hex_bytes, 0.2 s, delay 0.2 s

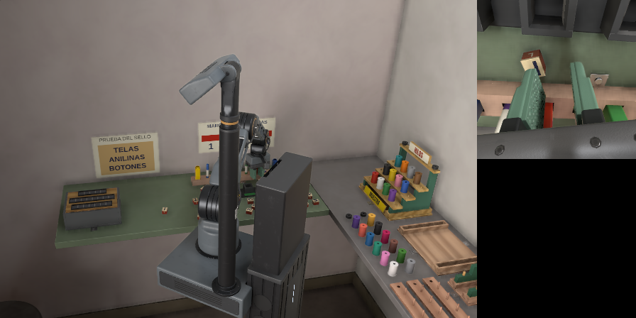R 110 1046 1834, -1 100 0, -88 -1 -48, 29. Base. Camera 1095, 1 47 88, 100 -3 0

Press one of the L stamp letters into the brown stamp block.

8107A47AA8077FC7E3B20800800800
